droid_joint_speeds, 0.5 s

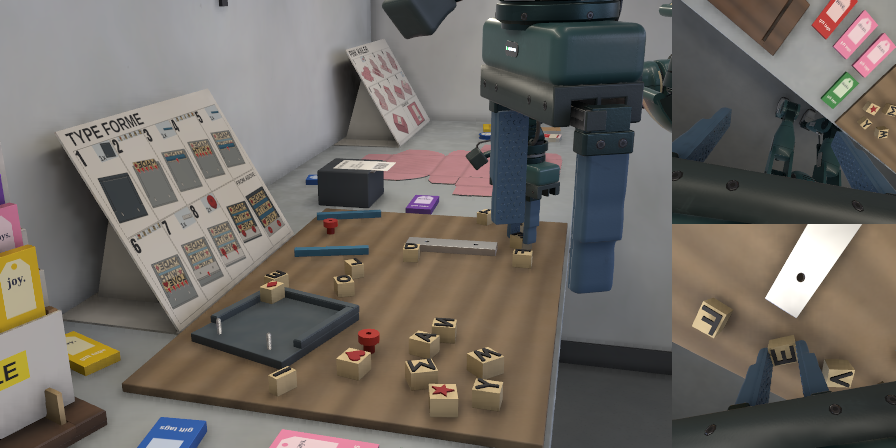R joints 103 120 -115 126 -104 83 -24, 212 -486 39, 0 -1 -100, 53 -85 0, 27. L joints -21 125 41 118 126 -87 56, 353 270 289, 0 0 -100, 18 -98 0, 110. Torso joints 375. Base. Camera 454 699 430, 5 -95 -30, -100 -4 -3

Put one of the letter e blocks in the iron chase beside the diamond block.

[0.04, -0.34, 0.26, 0.04, 0.24, 0.22, 0.61, 0.84, 0.00, 0.00, 0.00, 0.00, 0.00, 0.00, 0.00, 0.00, 0.000, 0.000, 0.000, 0.000]
